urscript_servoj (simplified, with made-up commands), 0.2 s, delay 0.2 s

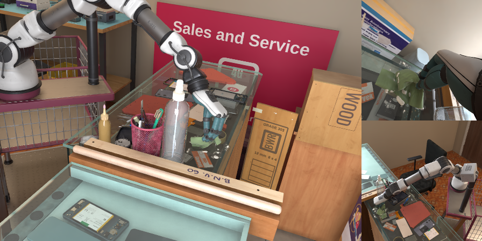R joints -57 50 -26 72 -3 24 15, 904 395 941, 15 -18 -97, 87 48 5, 0, tips 15 40 126, 21 52 126, 4 49 126, -13 47 121. Camera 1604 -86 1441, -77 42 -48, 43 90 10
servoj([-0.9890, 0.8804, -0.4569, 1.2550, -0.0579, 0.4190, 0.2685])
rq_move(255)
set_thumb([0.015, 0.040, 0.126])
set_index([0.021, 0.052, 0.126])
set_middle([0.004, 0.049, 0.126])
set_ring([-0.013, 0.047, 0.121])

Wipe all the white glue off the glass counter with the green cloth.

servoj([-0.9610, 0.9523, -0.5017, 1.1143, -0.1013, 0.5058, 0.2497])
set_thumb([0.016, 0.055, 0.121])
set_index([0.020, 0.042, 0.122])
set_middle([0.004, 0.044, 0.124])
